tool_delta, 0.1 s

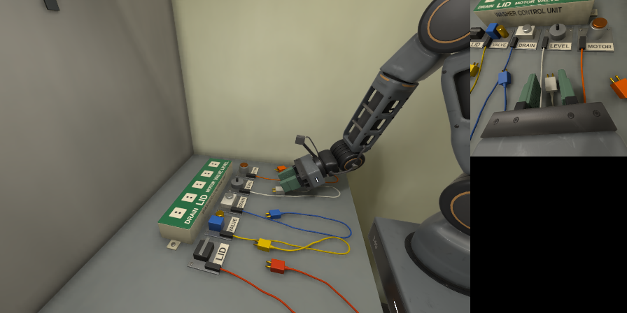R 136 383 532, -88 47 3, 4 0 100, 33. Base. Camera 424, -2 48 88, 100 4 0

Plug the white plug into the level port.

R493500507500500501495 B500500500
